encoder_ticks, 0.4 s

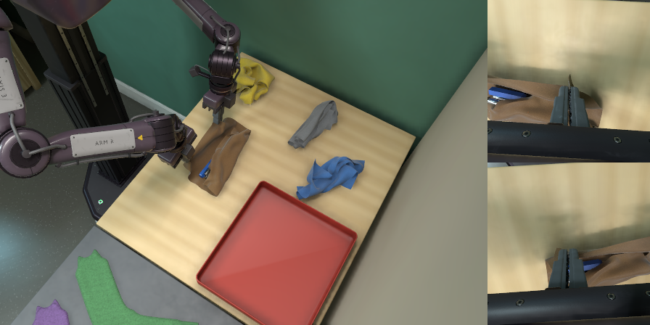R joints 38 34 -84 90 -50 -32 126, 348 -64 865, 2 21 -98, 0 98 21, 2. L joints -9 9 -12 91 -53 -67 65, 350 100 864, 2 -21 -98, 1 98 -21, 2. Torso joints 947. Base. Camera 799 -510 1957, -24 42 -88, 85 53 2
2484,2434,1091,3073,1477,1682,3487,2,1942,2148,1912,3085,1446,1284,2782,2,947,0,0,2048

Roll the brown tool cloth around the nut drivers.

2457,2453,1032,3095,1608,1639,3434,0,1902,2232,1816,3108,1599,1377,2739,0,947,0,0,2048
